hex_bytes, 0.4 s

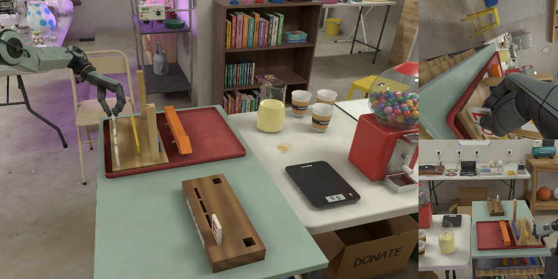R -374 580 1155, 18 77 -61, 96 0 28, 5, tips 19 42 149, 27 66 150, 5 66 150, -16 62 146. Base. Camera 650, 0 52 85, 100 -1 0

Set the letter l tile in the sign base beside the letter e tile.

7D88007D0800800800FFF80B8527E67F47CC7EC80E7D27F7800800800800800800
